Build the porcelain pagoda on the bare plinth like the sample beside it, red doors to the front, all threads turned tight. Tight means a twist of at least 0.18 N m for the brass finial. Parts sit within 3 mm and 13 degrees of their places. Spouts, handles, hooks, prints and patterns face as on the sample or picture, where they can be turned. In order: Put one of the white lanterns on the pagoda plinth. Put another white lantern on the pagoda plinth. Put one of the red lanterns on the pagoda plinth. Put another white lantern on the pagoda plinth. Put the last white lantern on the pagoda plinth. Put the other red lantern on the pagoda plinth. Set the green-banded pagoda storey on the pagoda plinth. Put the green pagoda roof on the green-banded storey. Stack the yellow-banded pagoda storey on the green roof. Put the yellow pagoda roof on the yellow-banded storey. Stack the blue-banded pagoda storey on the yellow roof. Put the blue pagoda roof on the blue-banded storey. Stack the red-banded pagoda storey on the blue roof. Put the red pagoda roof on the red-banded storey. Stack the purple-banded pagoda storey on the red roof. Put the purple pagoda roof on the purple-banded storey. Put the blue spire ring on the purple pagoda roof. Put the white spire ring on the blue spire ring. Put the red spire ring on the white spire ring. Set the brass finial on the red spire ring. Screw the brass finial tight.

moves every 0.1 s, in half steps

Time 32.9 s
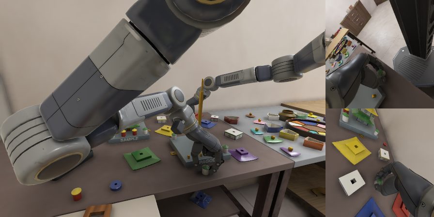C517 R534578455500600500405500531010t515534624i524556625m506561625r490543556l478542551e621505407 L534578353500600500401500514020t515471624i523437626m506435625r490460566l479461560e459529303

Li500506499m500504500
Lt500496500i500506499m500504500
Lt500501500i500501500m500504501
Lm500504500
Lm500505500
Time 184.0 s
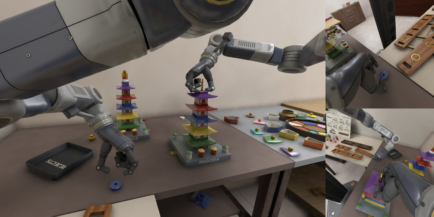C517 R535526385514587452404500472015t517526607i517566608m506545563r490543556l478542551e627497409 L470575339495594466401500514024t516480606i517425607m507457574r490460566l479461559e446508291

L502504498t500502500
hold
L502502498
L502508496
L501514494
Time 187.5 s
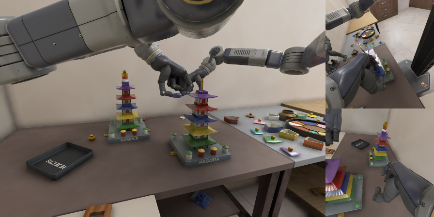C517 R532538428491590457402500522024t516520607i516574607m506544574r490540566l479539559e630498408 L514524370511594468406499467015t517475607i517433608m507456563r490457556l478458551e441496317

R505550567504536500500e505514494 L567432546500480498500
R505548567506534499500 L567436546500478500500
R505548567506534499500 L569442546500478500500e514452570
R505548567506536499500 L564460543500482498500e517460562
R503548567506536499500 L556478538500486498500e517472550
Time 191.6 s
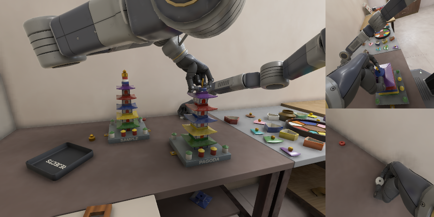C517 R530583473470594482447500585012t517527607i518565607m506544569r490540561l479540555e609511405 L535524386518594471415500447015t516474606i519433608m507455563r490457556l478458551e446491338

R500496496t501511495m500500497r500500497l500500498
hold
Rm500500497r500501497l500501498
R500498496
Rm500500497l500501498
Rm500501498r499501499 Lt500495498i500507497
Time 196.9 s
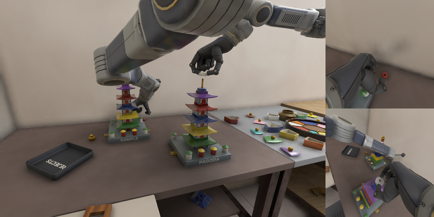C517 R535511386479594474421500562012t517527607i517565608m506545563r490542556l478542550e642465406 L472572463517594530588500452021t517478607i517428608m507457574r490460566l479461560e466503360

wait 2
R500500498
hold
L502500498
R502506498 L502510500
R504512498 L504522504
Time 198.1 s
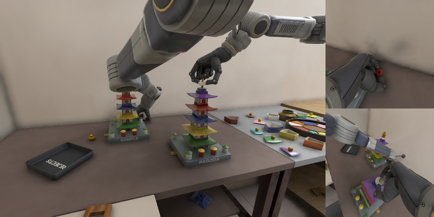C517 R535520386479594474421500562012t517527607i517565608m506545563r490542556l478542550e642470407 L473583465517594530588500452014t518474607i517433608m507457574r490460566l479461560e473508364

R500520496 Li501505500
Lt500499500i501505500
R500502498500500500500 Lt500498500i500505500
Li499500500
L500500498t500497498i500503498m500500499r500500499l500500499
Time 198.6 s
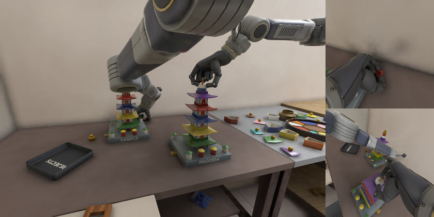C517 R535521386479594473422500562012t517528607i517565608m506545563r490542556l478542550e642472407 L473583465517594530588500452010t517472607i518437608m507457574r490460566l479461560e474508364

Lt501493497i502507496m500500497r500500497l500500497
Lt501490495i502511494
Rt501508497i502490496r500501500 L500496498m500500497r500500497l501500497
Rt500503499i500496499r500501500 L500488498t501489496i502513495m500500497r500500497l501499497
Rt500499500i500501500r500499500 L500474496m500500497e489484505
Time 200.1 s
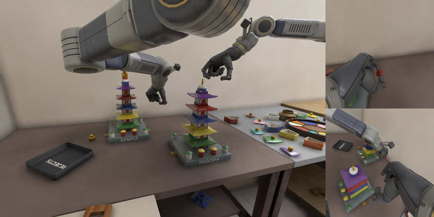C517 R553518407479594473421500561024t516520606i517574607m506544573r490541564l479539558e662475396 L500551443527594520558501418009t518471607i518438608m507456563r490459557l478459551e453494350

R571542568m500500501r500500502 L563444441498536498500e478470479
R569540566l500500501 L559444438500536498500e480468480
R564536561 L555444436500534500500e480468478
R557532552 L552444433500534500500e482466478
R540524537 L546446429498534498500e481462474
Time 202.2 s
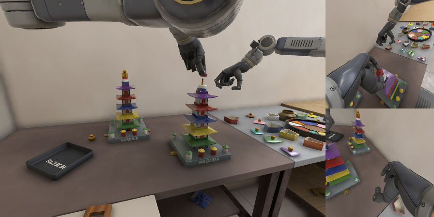C517 R573530426479594473421500561024t516520606i517574607m506544574r490541566l478539559e671489385 L536511387532594489469499405010t518471607i518438608m507455562r490457556l478459551e442473330

L494510499
L496514498
L500516498
L500520498502500500500
L500524498e500506498
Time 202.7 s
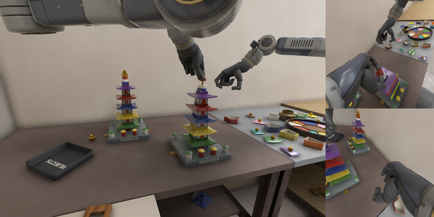C517 R573530426479594473421500561024t516520606i517574607m506544574r490541566l478539559e671489385 L535516387532594489469500405010t518471607i518438608m507455562r490457556l478459551e441476329

L500520498
L500514498t499489494
L500508498
hold
hold
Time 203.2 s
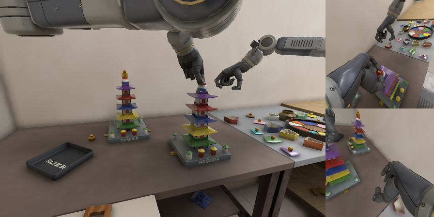C517 R573530426479594473421500561024t516520606i517574607m506544574r490541566l478539559e671489385 L535519387532594490469500405010t518471607i518437608m507455562r490457556l478459551e441477329

hold
L500500498
hold
hold
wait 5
Lt500492497i502509496
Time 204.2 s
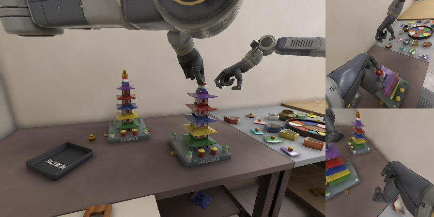C517 R573530426479594473421500561024t516520606i517574607m506544574r490541566l478539559e671489385 L535519387532594489469500405010t517471607i518437608m507455562r490457556l478459551e441477329

L500502498500498500500t500498499i501503499
Lt500501500i500499500
L498500500t500503500i499498500
L494492501t499505502i499496500
L486478502t499505501i499495500m500500501
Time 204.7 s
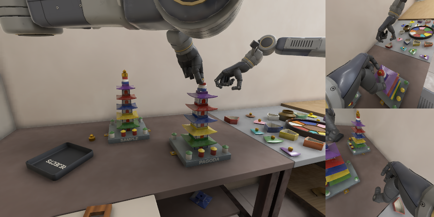C517 R573530426479594473421500561024t516520606i517574607m506544574r490541566l478539559e671489385 L534518387532594489470500405015t517474608i517434608m507455562r490457556l478459551e441477329

L465466508t499506500i499492499m500501505r500501502l500501504
L442464514500498500500t500503499m500501506r500502506l500501503
L422484512502492502500t500502499i500497500m500500506r500502504l501502506e487508438
L407510508502484504500t500500499m500500506r500503504l501501504e488514424
Re498504502 L403534501501478506500m500500505r500502503l500500503e493520421
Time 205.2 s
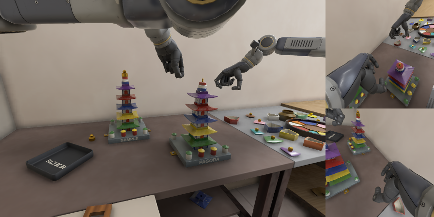C517 R572530426479594473421500561024t516520606i517574607m506544574r490541566l478539559e671489385 L514515390531595493478500402021t517479607i517428608m507456571r490460561l479461557e438478315

L406548496501474508500m500501504r500501503l500500502e498522423
L408552494501472510500l500500502e502520428
L410552494501472510500r500500502e505518434
L410552494501474510500m499500501r500500502e508514443
L410552494501474510500
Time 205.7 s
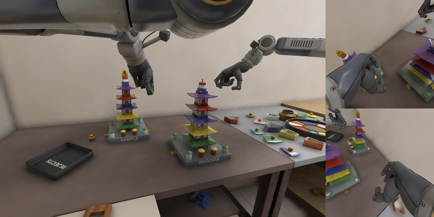C517 R572530426479594473421500561024t516520606i517574607m506544574r490541566l478539559e671490385 L489529389524597501504500400021t517479607i517428608m506457574r490461565l478460559e439484295

L408552494499472512500m500500501r500499501
L410552496499472510500
L410552496499472510500e509516473
L410552498499472510500e508514485
L411552504497472510500
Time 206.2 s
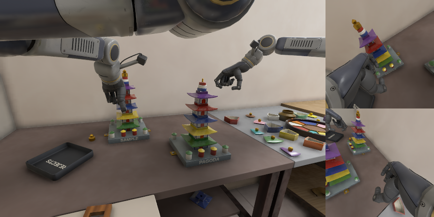C517 R572530426479594473421500561024t516520606i517574607m506544574r490541566l478539559e671489385 L463544389514599504530500405021t517479607i517428608m506457575r490460566l478460559e442489285

L412552512497472510500
L411550518497472510500
L413550525497472510500e496524534
L416552531497472510500e495522548
L419550537495472510500
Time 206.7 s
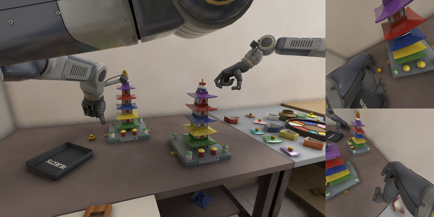C517 R572530426479594473421500561024t516520606i517574607m506544574r490541566l478539559e671490385 L438559396505600503554500416021t517479606i517428608m506457575r490460566l478460559e442496292

L427544538495476510500
L436538533497478508500
L455526523497484506500
L474514515500490504500
L489504507
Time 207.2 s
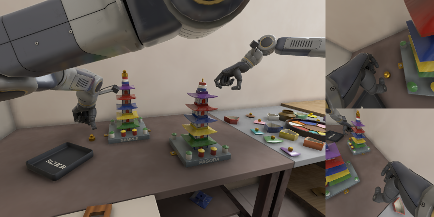C517 R572530426479594473421500561024t516520606i517574607m506544574r490541566l478539559e671489385 L424568403500600500567500425021t517479606i517428608m506457575r490460566l478460559e442501304

hold
L502498498500500500500
L502498498
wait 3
Lt500500501i500499502
Lt501505508i500492510m499499511
Lt501516516i501479516m498490531
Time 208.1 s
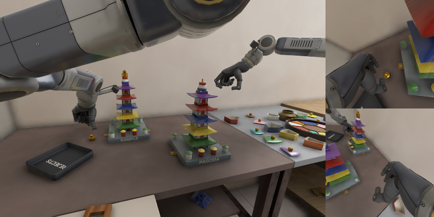C517 R572530426479594473421500561024t516520606i517574607m506544574r490541566l478539559e671489385 L424568403500600500567500425026t517481611i517423615m506457580r490460566l478460559e442501305

Lt501527516i503471513m499461547
Lt498528509i506476506m500441539
Li506488501m501454520
Li504496500m502473503
Lt499503499m501488499
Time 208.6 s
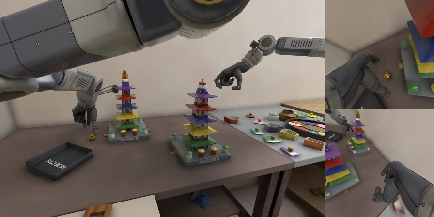C517 R572530426479594473421500561024t516520606i517574607m506544574r490541566l478539559e671489385 L424568403500600500567500425096t516511623i523395625m506401626r490460566l478460559e442501305

hold
hold
L500510500t500492501i500503500m500504500
L500522500t500483501i500511500m500512500
L502536500t500484501i500511500m500513500e505514511
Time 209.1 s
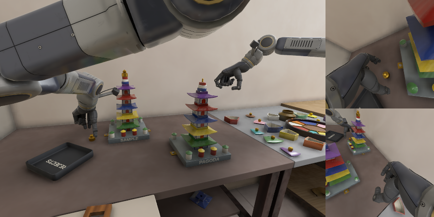C517 R572530426479594473421500561024t516520606i517574607m506544574r490541566l478539559e671489385 L424571403500600500567500425083t515501624i523404627m506402625r490460566l478460559e442503305

L502542500t500494500i501500499m500505500e505514511
L502538498t500493500i501501499m500505500
L502528498t499492500i500504500m500505500
L500512498t499493500i500504500
Lt500495500i500505500m500505500
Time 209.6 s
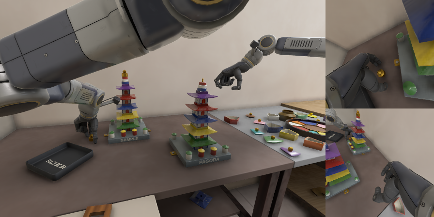C517 R572530426479594473421500561024t516520606i517574607m506544574r490541566l478539559e671489385 L424579403500600500567500425065t515490624i524409626m506410625r490460566l478460559e444506306

Lt500496500i500504500m500505500
Lm500505500
Lt500497500i500505500m500505500
L502500498t500497500i500505500m500505500
Lt500497500m500505500
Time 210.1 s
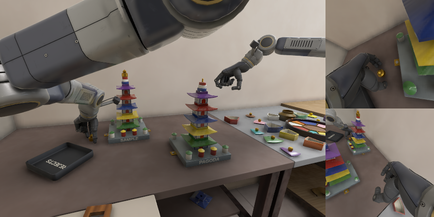C517 R572530426479594473421500561024t516520606i517574607m506544574r490541566l478539559e671489385 L424579403500600500567500425053t515485624i524416625m506418625r490460566l478460559e444506306

Lt500497500i500505500m500505500
Lt500497500i500505500m500505500
Lt500497500i500505500m500505500
Lt500497500i500505500m500505500
Lt500497500i500505500m500505500
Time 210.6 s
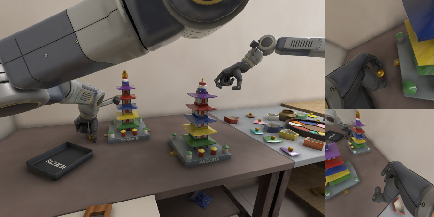C517 R572530426479594473421500561024t516520606i517574607m506544574r490541566l478539559e671489385 L424579403500600500567500425041t515481624i524423626m506425625r490460566l478460559e444507306

Lt500497500i500505500m500505500
Lt500497500i500505500m500505500
Lt500496500i500505500m500505500
Lt500496500i500505500m500505500
Lt500496500i500505500m500505500
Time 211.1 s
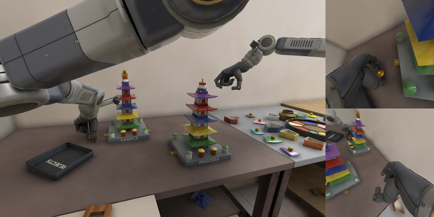C517 R572530426479594473421500561024t516520606i517574607m506544574r490541566l478539559e671489385 L424579403500600500567500425030t515477624i524430626m506432625r490460566l478460559e444507306

Lt500496500i500505500m500505500
Lt500496500i500506500m500505500
Lt500496500i500506500m500505500
Lt500501500i500506500m501500500
Lt500501500i500506500
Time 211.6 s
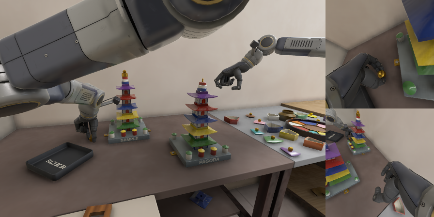C517 R572530426479594473421500561024t516520606i517574607m506544574r490541566l478539559e671489385 L424579403500600500567500425021t515474625i524439626m507437626r490460566l478460559e444507306

Lt500495499i500502499m500503499
Lt501486497i499504498m499507498r500500498l500500498
L500496498m499506498r500500497l501500497
L500486500
L502470498t501486496i499506498m500507497r500500497l501499498
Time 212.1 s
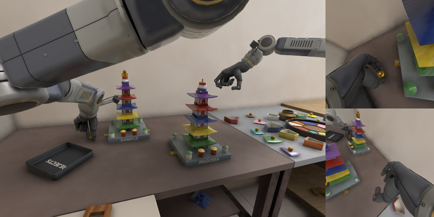C517 R572530426479594473421500561024t516520606i517574607m506544574r490541566l478539559e671489385 L424577403500600500567500425018t515472624i524439625m506438625r490460563l479460557e444506306

L511450493500502502500t501485496i499508498m500508497r500500497l500500498
L521434488500506502500t501484496l500500498
L545434475500514500500t501483495i498508497m500509496r500500497l500500498e489464469
L568440463500522498500t502481494i498509497l500499498e493464457
L581446459500526500500t502479493i498510496m499511495r500499497l500499498e497468453
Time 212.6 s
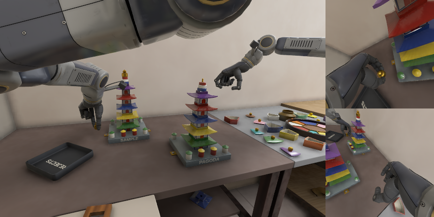C517 R572530426479594473421500561024t516520606i517574607m506544574r490541566l478539559e671489385 L436561397500600501557501418017t515471624i524439625m507438625r491460559l479459554e442498298

L587446457500528500500l500499498e500472460
L589446461498528498500l500499498e498468464
L590446468498528498500r499499499e497466475
L591446474500526500500e497468490
L593446478500526500500e494468497
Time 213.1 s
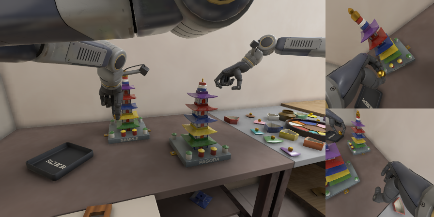C517 R572530426479594473421500561024t516520606i517574607m506544574r490541566l478539559e671489385 L460546388499600500534501406017t515471624i524439625m506439625r490459557l478458551e441490289

L594446484498528498500r500499499e493472513
L596446490498528498500e491472529
L595446494500528500500e489466541
L595446496500526500500e487468547
L595446498500526498500e491468559
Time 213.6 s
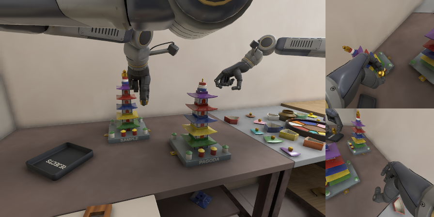C517 R572530426479594473421500561024t516520606i517574607m506544574r490541566l478539559e671490385 L487531387500600500508500400017t515471624i524439625m505439625r490458556l478458551e439481297

L595446498500528498500
L595446498500528500500
L595446498500526500500
L595446496500526500500e510458588
L593446496500526500500e518456589
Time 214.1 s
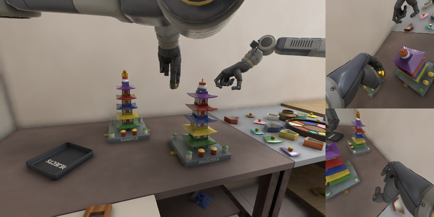C517 R572530426479594473421500561024t516520606i517574607m506544574r490541566l478539559e671489385 L513517387499600500482500402017t515471624i524439625m505439625r490458556l478458551e439471319

L593446498500526498500e526464589
L591448498500526498500e532482592
L579458497500524500500e537500589
L563470497500518500500
L541490496500512498500
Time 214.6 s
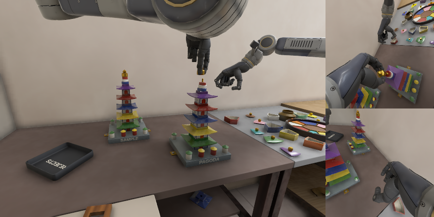C517 R573530426479594473421500561024t516520606i517574607m506544574r490541566l478539559e671489385 L534506387499600500462500408017t515471624i524439625m505439625r490458556l478458551e447466342

L518506498
L506508497500502500500
hold
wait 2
L498500498
L496504498
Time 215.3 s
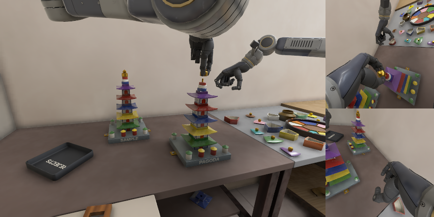C517 R573530426479594473421500561024t516520606i517574607m506544574r490541566l478539559e671489385 L536507387500600500460500408017t515471624i524439625m505439625r490458556l478458551e449466345

L496508496
L498510496
L498510498
L500510498
L500510498
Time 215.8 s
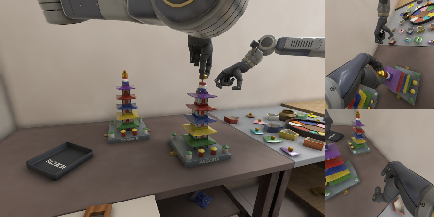C517 R573530426479594473421500561024t516520606i517574607m506544574r490541566l478539559e671489385 L535510386500600500460500408017t515471624i524439625m505439625r490458556l478458551e448468344

L500510498
L498508498
hold
hold
L498504498500516500500
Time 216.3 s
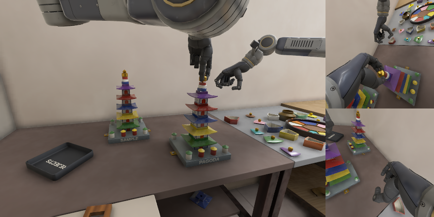C517 R573530426479594473421500561024t516520606i517574607m506544574r490541566l478539559e671489385 L535512386500600500460500408017t515471624i524439625m505439625r490458556l478458551e448469344

L498504498500538500500
L498502496498560500500
L498504496498578500500
L496504498500588500500
L496504498500590500500e510548515
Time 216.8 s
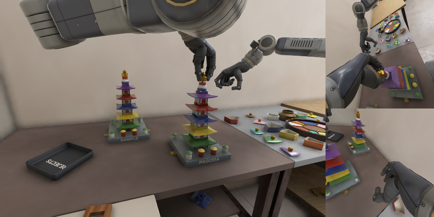C517 R573530426479594473421500561024t516520606i517574607m506544574r490541566l478539559e671489385 L535512386500600500416500446017t516471624i524439625m505439625r490458556l478458551e446482340

L496504498500592500500t500480493i497512496r500499499
L496504498500592500500
L496504498500592500500e540518557
L496504500500592502500
L496504500500592502500
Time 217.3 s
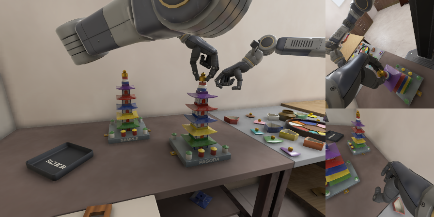C517 R573530426479594473421500561024t516520606i517574607m506544574r490541566l478539559e671489385 L535512386500600500404500529017t515470624i523438625m505439625r490457556l478458551e455488354

L496504500500588500500t500485496i499510497m500509497e554492560
L496504500500564500500t500494499i500504499m500504499e536480540
L496504500500536502500t500501500i500499500m500499500
Lt500502500i499498500m500498500
L496504500500504500500t500503500i499497500m500497500
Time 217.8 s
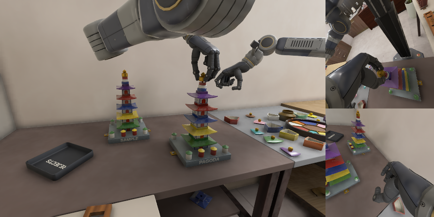C517 R573530426479594473421500561024t516520606i517574607m506544574r490541566l478539559e671490385 L535512386500600500429500570019t515472624i524437626m505437625r490457556l478458551e463486363

Lt500504500i499496500m500496500
Lt500502500
hold
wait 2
L498500496i501499500m500499500r500501504l500502502
Lm501499500r500501503l501502503
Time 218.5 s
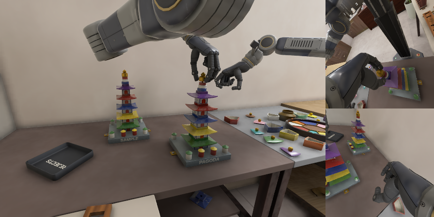C517 R573530426479594473421500561024t516520606i517574607m506544574r490541566l478539559e671489385 L534512386500600500429501571027t515475624i522432626m505433625r490457556l478458551e463486363

Lt500501500m501499500r500502507l501502506
Lm501499500r500501504
Ll500501503
L500498498502498500500r500500502l500500502e496492498
L502496498502492500500r500500502l500500502
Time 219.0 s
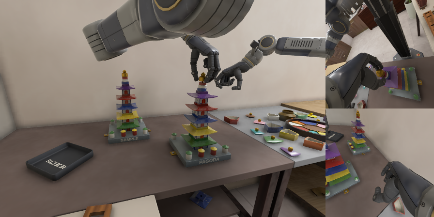C517 R573530426479594473421500561024t516520606i517574607m506544574r490541566l478539559e671489385 L534512386500600500429500570029t515475624i523431626m506431625r490459563l479461557e462486363

L502494496500472500500
L500496498500440500500r500500502e462504462
L498500498500416500500
L496500496500408498500e447498434
L498498496500408498500
